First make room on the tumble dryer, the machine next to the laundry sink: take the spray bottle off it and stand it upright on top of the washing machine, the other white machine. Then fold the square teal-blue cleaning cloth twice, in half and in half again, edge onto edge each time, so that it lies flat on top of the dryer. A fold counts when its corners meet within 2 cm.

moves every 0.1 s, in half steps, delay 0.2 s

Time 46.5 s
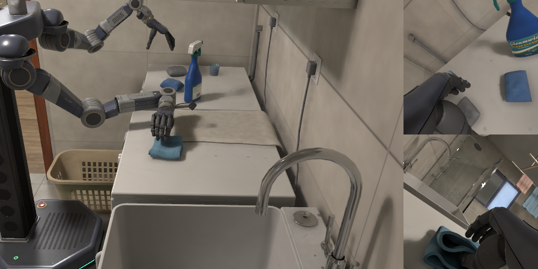C529 R480677563499571429499429429026t515526625i521568626m504567625r487568622l472570610e407668593 L459642733500600500400500496096t515512623i521394624m504394625r487393622l472396602e373640738

R498498505t500495500i500505500m500505500r500505500l500505500
R497494516
R499488530
R498478539
R497454537504498500500t500492500i500507500m501507500r500507500l501507500
R494426530513494500500e499478532
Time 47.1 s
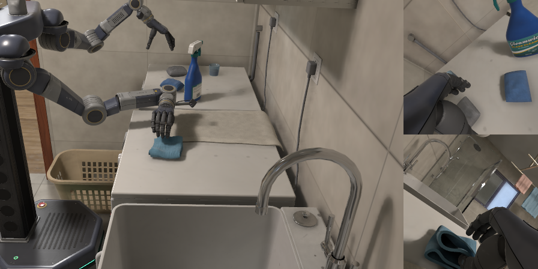C529 R480675568499571429499429429036t515522625i521572626m503572625r487573622l472575610e408666595 L459642733500600500400500496096t515512623i521394624m504394625r487393622l472396602e373640738

R486398520526488501500e485478551
R478384510537484501500m500502500e479466565
R480404503532484501500e484458559
R485436501522488502500e494460541
R493468498511494502500e499476520
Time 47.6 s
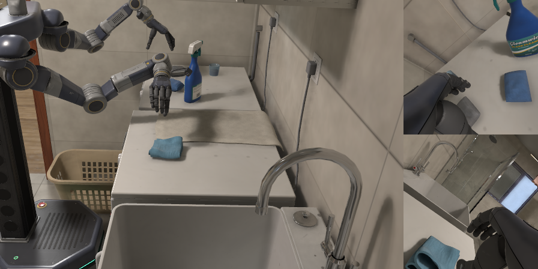C529 R478651576505584446507446416050t515514625i521579626m504579625r487579622l473581610e405659606 L458642733500600500400500496096t515512623i521394624m504394625r487393622l472396602e374641738

hold
hold
hold
R499522496497502499500
R503550497493502498500
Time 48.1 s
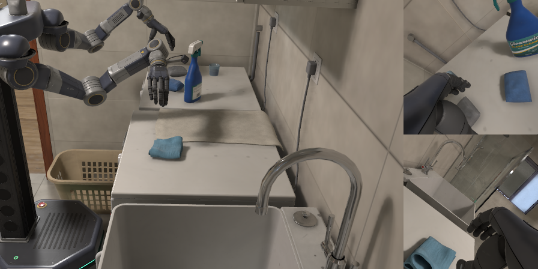C529 R477646576506588453511453413050t515514625i521579626m504579625r487579622l473581610e404654612 L459643733500600500400500496096t515512623i521394624m504394625r487393622l472396602e374640738

R507578495489504498500
R508594493486504497500
R504594488489504498500
R503580484493502498500e488526485
R499560481
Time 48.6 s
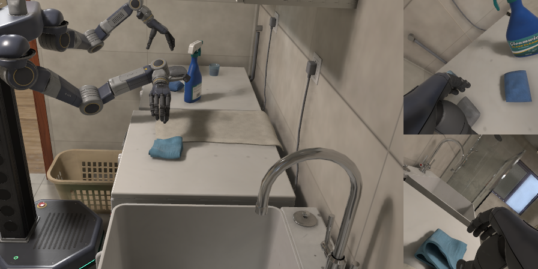C529 R479664575506583445508445417050t515514625i521579626m504579625r487579622l473581610e401662608 L459643733500600500400500496096t515512623i521394624m504394625r487393622l472396602e374640738

R497542482
R498528484
R498518488
R497510493
R498504494500500500500
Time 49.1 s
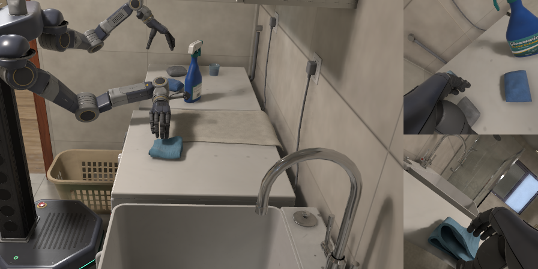C529 R479678571506582443507443418050t515514625i521579626m504579625r487579622l473581610e399668604 L459642733500600500400500496096t515512623i521394624m504394625r487393622l472396602e373640738

R498500494
R499498492
R499494492
R497490493
R497484493
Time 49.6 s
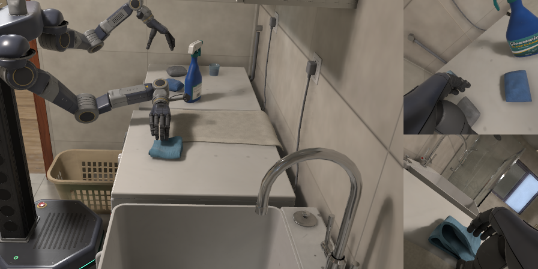C529 R479678569506582443507443418050t515514625i521579626m504579625r487579622l473581610e398668603 L459643733500600500400500496096t515512623i521394624m504394625r487393622l472396602e374640738

R497480493
R497476493
R498478490
R497486493
hold
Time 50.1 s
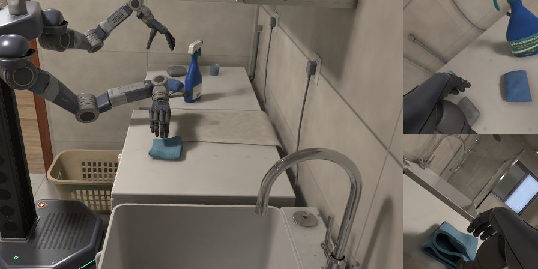C529 R479674568506582443507443418050t515514625i521579626m504579625r487579622l473581610e399668603 L459642733500600500400500496096t515512623i521394624m504394625r487393622l472396602e374640738

hold
hold
hold
hold
R497506497
R496512495
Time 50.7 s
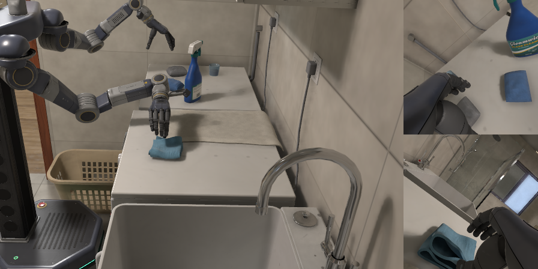C529 R479673567506582443507443418050t515514625i521579626m504579625r487579622l473581610e399668603 L459642733500600500400500496096t515512623i521394624m504394625r487393622l472396602e374640738

R494516496
R495516498
R495512498
R496506500
R497502503
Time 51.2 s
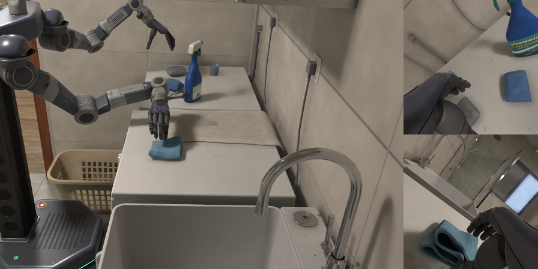C529 R478676567506582443507443418050t515514625i521579626m504579625r487579622l473581610e398669603 L459642733500600500400500496096t515512623i521394624m504394625r487393622l472396602e374640738

R497500510
R498494518
R498488524
R497484520
R494482513
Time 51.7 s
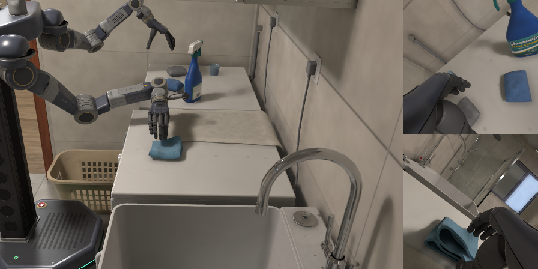C529 R478677570506582443507443418050t515514625i521579626m504579625r487579622l473581610e398669603 L459642733500600500400500496096t515512623i521394624m504394625r487393622l472396602e374640738

R496488506
hold
hold
hold
R481496488e486510503
R464492477e472522500
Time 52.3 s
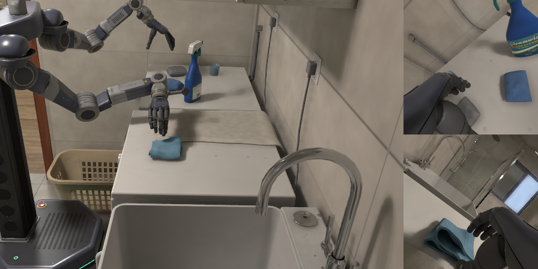C529 R477673573506582443507443418050t515514625i521579626m504579625r487579622l473581610e398667605 L459642733500600500400500496096t515512623i521394624m504394625r487393622l472396602e374640738

R453492466
R451496461501500502500
R462510456
R479520456
R494520468
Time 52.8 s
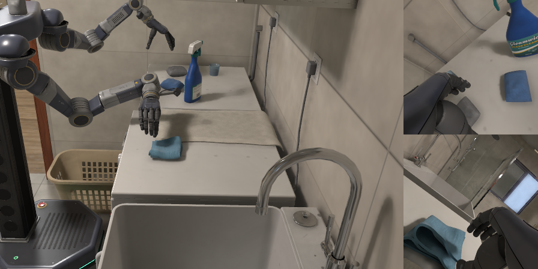C529 R468672567506582443508443418050t515514625i521579626m504579625r487579622l473581610e391674603 L458642733500600500400500496096t515512623i521394624m504394625r487393622l472396602e373640738

R500514483
R504508494
R506502500
R506498504
R505498507
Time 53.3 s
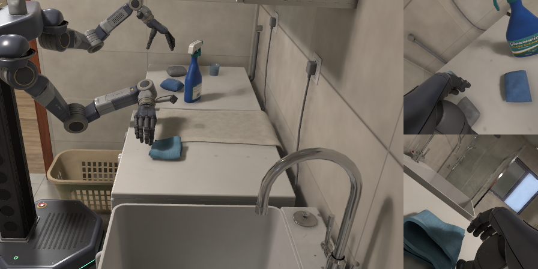C529 R467677560505582443508443418050t515514625i521579626m504579625r487579622l473581610e389678600 L459643733500600500400500496096t515512623i521394624m504394625r487393622l472396602e374640738

R505498507
R503498507
R500500506
R497500503
R489500500
